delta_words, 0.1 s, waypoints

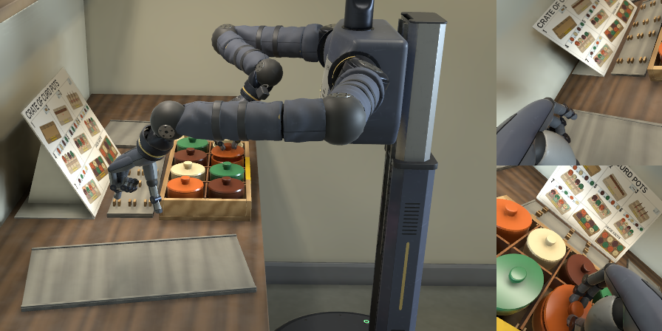R -40 660 1819, 0 100 1, -100 0 -2, 14, tips 15 32 124, 24 60 125, 6 62 125, -10 43 56, -22 42 51. L -213 611 1337, 0 100 0, 83 0 -56, 66, tips 15 9 124, 15 -102 125, 6 -44 74, -10 -40 66, -21 -39 60. Base. Camera 762, 1 37 93, 100 -2 0

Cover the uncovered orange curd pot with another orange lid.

R down 12 near 1 tipaway 0 close 14t503519494i497490497m500492497r500500500l500500500 L right 0 tipaway 0 open 1t500501500m500500499r500500499l500500499 B500500500
